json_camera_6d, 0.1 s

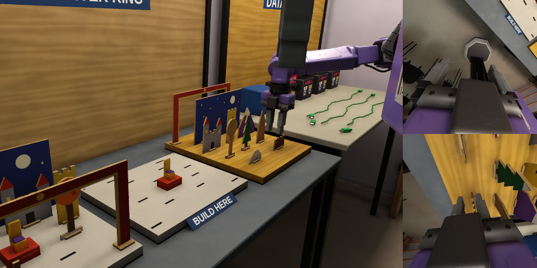R 243 -18 1146, -5 94 33, -77 -24 59, 30. L 109 -101 428, -4 94 33, 19 -32 93, 94. Base. Camera 1283, 4 -94 -33
{"right": {"position": [0.243, -0.018, 1.146], "rotation": [-0.636, 0.222, -0.739, -0.770, -0.242, 0.591], "gripper": 0.030}, "left": {"position": [0.109, -0.101, 0.428], "rotation": [-0.981, -0.097, 0.166, 0.188, -0.319, 0.929], "gripper": 0.094}, "base": [0.000, 0.000, 0.000]}

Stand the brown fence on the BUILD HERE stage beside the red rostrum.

{"right": {"position": [0.269, -0.005, 1.188], "rotation": [-0.633, 0.231, -0.739, -0.773, -0.240, 0.587], "gripper": 0.030}, "left": {"position": [0.109, -0.101, 0.428], "rotation": [-0.981, -0.097, 0.165, 0.188, -0.318, 0.929], "gripper": 0.094}, "base": [0.000, 0.000, 0.000]}
